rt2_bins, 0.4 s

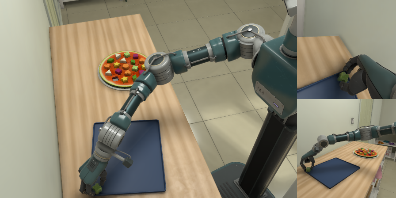R 732 -79 35, 1 0 -100, 96 29 1, 31, tips 15 24 124, 24 70 125, 6 70 125, -10 41 66, -22 39 60. Base. Camera 803 465 1067, -31 -60 -74, -89 46 0

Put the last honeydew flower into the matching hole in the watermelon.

0 128 128 128 128 128 128 203 128 130 128 128 125 128 128 126 128 128 128 128 128 128 128 128 128 128
